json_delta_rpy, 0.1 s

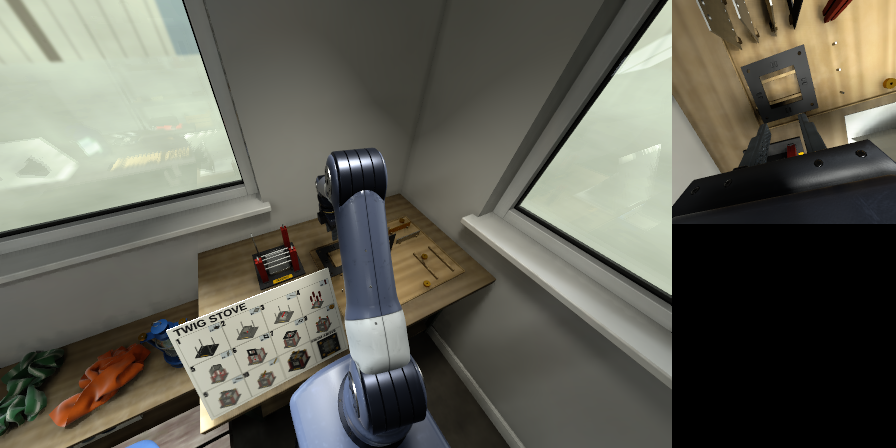R 575 -131 185, 0 -5 -100, -100 1 0, 42. Base. Camera 16 118 813, 66 -31 -69, -43 -90 0

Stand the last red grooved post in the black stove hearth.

{"arm": {"position": {"x": -17.3, "y": -16.8, "z": -1.9}}}
